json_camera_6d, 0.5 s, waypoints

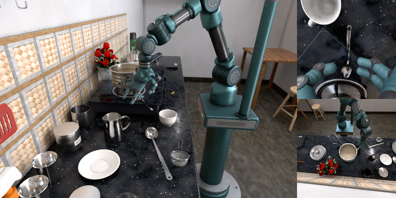R -17 -16 973, -1 90 44, -78 27 -57, 38, tips 0 -28 128, 35 102 129, 12 28 131, -12 28 131, -35 102 129. Camera 545, 0 -90 -44
{"arm": {"position": [-0.017, -0.016, 0.973], "rotation": [0.630, 0.351, -0.692, -0.776, 0.271, -0.569], "gripper": 0.038, "thumb": [0.000, -0.028, 0.128], "index": [0.035, 0.102, 0.129], "middle": [0.012, 0.028, 0.131], "ring": [-0.012, 0.028, 0.131], "little": [-0.035, 0.102, 0.129]}}

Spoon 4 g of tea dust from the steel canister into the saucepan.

{"arm": {"position": [-0.015, -0.040, 0.958], "rotation": [0.626, 0.354, -0.694, -0.779, 0.271, -0.565], "gripper": 0.050, "thumb": [0.000, -0.035, 0.130], "index": [0.035, 0.102, 0.130], "middle": [0.012, 0.033, 0.132], "ring": [-0.012, 0.033, 0.132], "little": [-0.035, 0.102, 0.130]}}
